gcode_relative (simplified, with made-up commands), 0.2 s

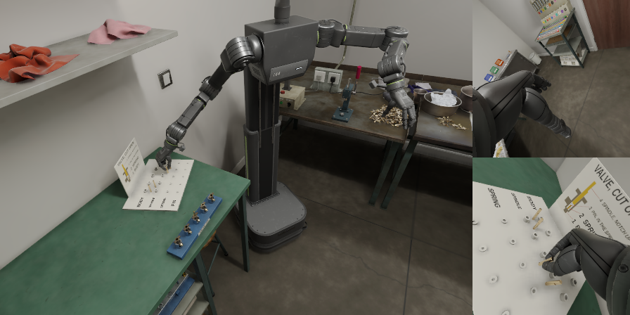R 20 -618 51, 0 0 -100, 0 -100 0, 0, tips 13 30 104, 14 46 105, 6 36 57, -8 35 50, -18 34 46. L 523 221 316, 0 0 -100, -100 0 0, 81, tips 13 10 103, 18 -89 104, 3 -90 105, -11 -90 102, -24 -88 86. Base. Camera 1047 -675 880, -71 30 -64, 44 90 -6

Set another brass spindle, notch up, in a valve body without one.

T1 G91 G1 X12.5 Y2.5 Z19.6 A0.0 B0.0 C0.0 S0.4
